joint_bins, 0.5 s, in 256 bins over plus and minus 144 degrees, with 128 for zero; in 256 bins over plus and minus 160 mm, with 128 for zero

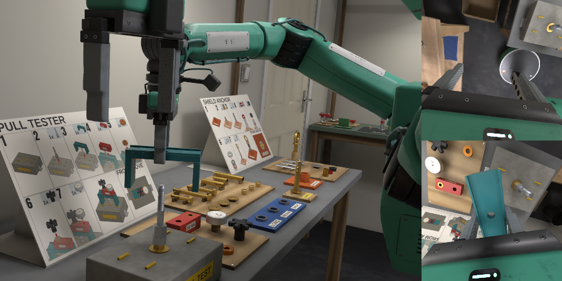R joints 116 -5 -102 74 -62 85 47, 549 156 217, 0 0 -100, -46 89 0, 50. L joints 17 120 7 112 126 -100 23, 377 475 348, 0 0 -100, 0 -100 0, 110. Torso joints 573. Camera 83 871 403, 45 -88 -18, -88 -46 6

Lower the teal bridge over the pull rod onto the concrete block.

125 122 134 125 123 131 88 92 128 128 128 128 128 128 128 255 128
